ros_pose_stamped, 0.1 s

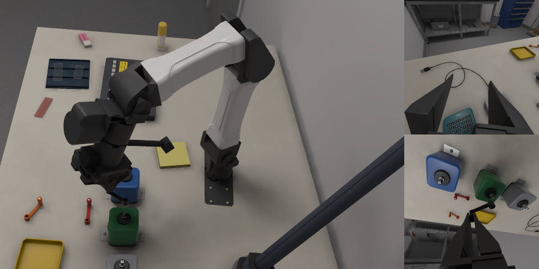R 309 -139 902, 27 19 -95, -60 80 -1, 9. L 289 327 897, 84 -27 -47, -37 -92 -12, 75. Camera 241 467 1718, -11 -69 -72, -99 0 15
right_pose: {position: {x: 0.3088, y: -0.1391, z: 0.9015}, orientation: {x: -0.313, y: 0.935, z: 0.048, w: 0.159}}
right_gripper: {position: 0.0092}
left_pose: {position: {x: 0.2888, y: 0.3269, z: 0.8966}, orientation: {x: 0.836, y: -0.195, z: 0.511, w: 0.045}}
left_gripper: {position: 0.0750}

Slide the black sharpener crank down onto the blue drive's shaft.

right_pose: {position: {x: 0.3083, y: -0.1662, z: 0.9062}, orientation: {x: -0.257, y: 0.952, z: 0.033, w: 0.162}}
right_gripper: {position: 0.0000}
left_pose: {position: {x: 0.2888, y: 0.3271, z: 0.8966}, orientation: {x: 0.836, y: -0.195, z: 0.511, w: 0.045}}
